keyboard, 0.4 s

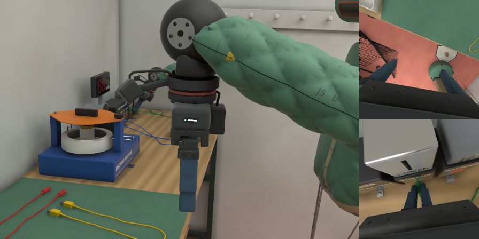R -209 518 2073, -51 86 10, 18 0 98, 11. L 20 240 538, 0 100 0, 4 0 100, 110. Base. Camera 572, 1 26 96, 100 -3 0

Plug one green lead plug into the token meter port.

R> a10 r1 w2 x11 L> s1
